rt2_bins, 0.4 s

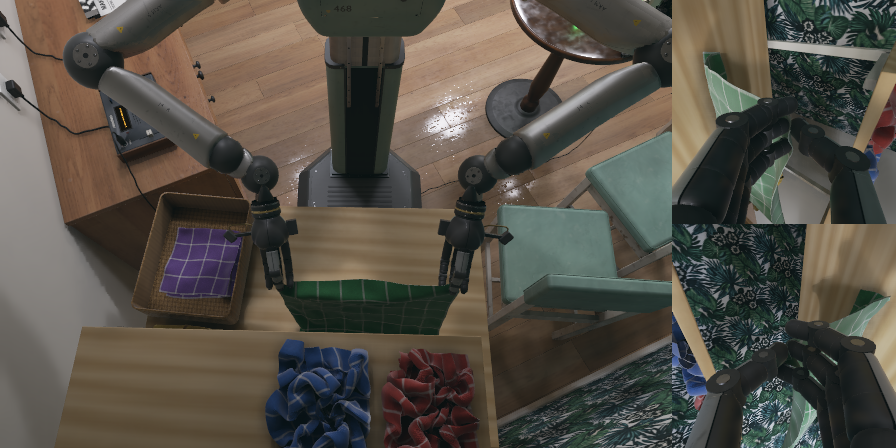R 619 -188 1047, 81 14 -57, -57 -10 -82, 0, tips 0 -5 144, 23 11 145, 0 9 149, -23 -4 144. L 618 180 1050, 80 -14 -59, 58 -11 81, 0, tips 0 13 146, 23 3 145, 0 -2 147, -23 3 145. Base. Camera 873 -38 2008, -38 -3 -93, -2 100 -3

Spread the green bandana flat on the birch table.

0 101 128 101 126 137 128 255 128 128 128 128 128 128 128 128 128 128 128 128 101 128 102 129 136 128 254 128 128 128 128 128 128 128 128 128 128 128 128 128 128 128
